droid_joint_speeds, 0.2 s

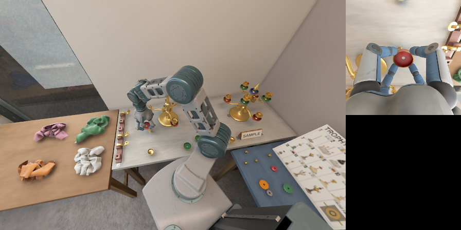R joints 71 -97 28 100 0 52 3, 478 23 897, 0 0 -100, 92 39 0, 50, tips 0 -34 157, 34 0 157, 0 35 157, -35 0 157. Torso joints 582. Base. Head -33 51. Camera 4 122 1549, 53 -34 -77, -54 -84 0

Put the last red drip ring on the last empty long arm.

[-0.26, 0.73, 0.05, -0.63, 0.03, 0.60, -0.46, 0.78, 0.000, 0.000, 0.000, 0.000, 0.000, 0.000, 0.000, 0.000, 0.000, 0.000, 0.000, 0.000, 0.000, 0.000, 0.000, 0.00, 0.00, 0.00]
